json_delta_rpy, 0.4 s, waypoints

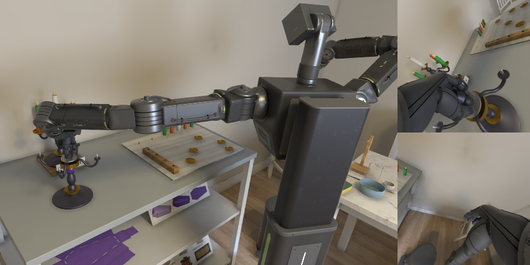R 482 -300 1184, 0 0 -100, 100 0 0, 81, tips 13 -10 103, 18 89 104, 3 90 105, -11 90 102, -24 88 86. L 188 760 1003, 0 -1 -100, -99 15 0, 20, tips 16 -23 104, 20 -55 106, 4 -56 105, -9 -36 47, -19 -35 43. Base. Camera -803 594 1543, 87 -25 -42, -24 -97 9

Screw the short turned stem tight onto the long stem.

{"right": {"position": {"x": 0.0, "y": 0.5, "z": 0.2}, "rotation": {"roll": 0.1, "pitch": 0.0, "yaw": 0.0}}, "left": {"position": {"x": -0.4, "y": 1.1, "z": 3.8}, "rotation": {"roll": 0.0, "pitch": 0.0, "yaw": 11.2}, "grip": 0.42, "thumb": {"thumb_x": -2.6, "thumb_y": 9.3, "thumb_z": -0.1}, "index": {"index_x": -0.9, "index_y": -9.7, "index_z": 0.0}, "middle": {"middle_x": 0.0, "middle_y": -9.5, "middle_z": 0.0}, "ring": {"ring_x": 0.0, "ring_y": 2.0, "ring_z": 2.0}, "little": {"little_x": 1.0, "little_y": 2.0, "little_z": 2.0}}}
